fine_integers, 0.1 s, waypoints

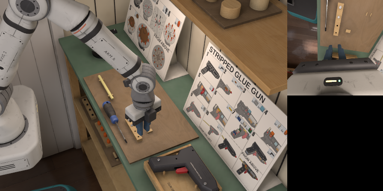R 510 -154 97, 0 0 -100, 91 41 0, 18. Base. Camera 290 -936 1035, 20 69 -69, 96 -27 0
51015,-15439,9663,-17115,-26344,81,1765,0,0,0

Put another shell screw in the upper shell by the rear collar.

50173,-11047,9663,-4386,-31110,20,1765,-58,2,0
